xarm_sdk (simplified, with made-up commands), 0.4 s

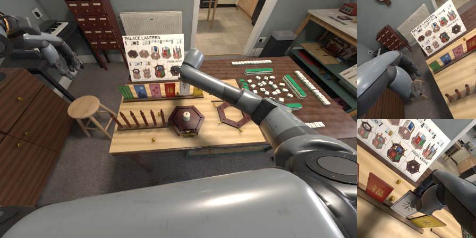R 691 -131 163, 1 0 -100, 100 -6 1, 0, tips 17 39 123, 24 54 125, 6 53 124, -13 41 58. L 499 281 407, 0 0 -100, -100 0 0, 24, tips 17 -27 124, 25 -67 124, 6 -67 124, -13 -40 67. Base. Head -8 58. Camera 118 -10 646, 53 -8 -84, -14 -99 0
right.set_servo_cartesian([691.3, -130.5, 162.8, 179.2, -0.1, 86.8])
right.set_gripper_position(0)
right.move_thumb(16.7, 38.7, 122.8)
right.move_index(24.1, 54.3, 124.7)
right.move_middle(5.6, 53.3, 124.4)
right.move_ring(-13.4, 41.3, 57.5)
left.set_servo_cartesian([499.1, 281.1, 406.5, 180.0, 0.0, -90.0])
left.set_gripper_position(212)
left.move_thumb(17.3, -26.7, 123.6)
left.move_index(25.3, -67.0, 124.5)
left.move_middle(5.6, -67.1, 124.2)
left.move_ring(-13.1, -40.2, 66.8)
base.move(0.0, 0.0, 0.0)
head.move(-8.3, 57.6)

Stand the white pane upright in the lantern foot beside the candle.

right.set_servo_cartesian([681.4, -125.0, 165.1, 179.2, -0.6, 90.8])
right.move_thumb(21.7, 69.2, 107.1)
right.move_index(23.1, 37.8, 117.4)
right.move_middle(5.6, 38.2, 115.4)
right.move_ring(-13.3, 41.4, 57.3)
left.set_servo_cartesian([499.3, 281.0, 406.4, 180.0, 0.0, -90.0])
left.set_gripper_position(213)
left.move_thumb(17.2, -27.4, 122.9)
left.move_index(25.2, -67.3, 124.5)
left.move_middle(5.6, -67.3, 124.2)
left.move_ring(-13.1, -40.2, 66.2)
base.move(-0.3, 0.0, 0.0)
